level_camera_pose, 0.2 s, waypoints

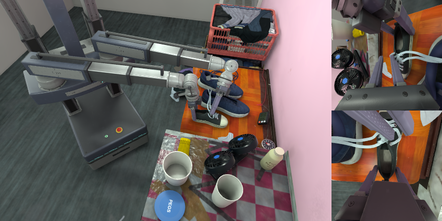R 156 880 642, 20 98 -5, -25 0 -97, 51. L 233 820 616, -33 72 -60, 6 66 75, 20. Camera 912, -1 80 61, 100 1 0
R539720411520598495475500403051 L558705404467572440506566575020

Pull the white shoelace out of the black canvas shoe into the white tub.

R539720411520598495475500403041 L559702406466568435441538571024
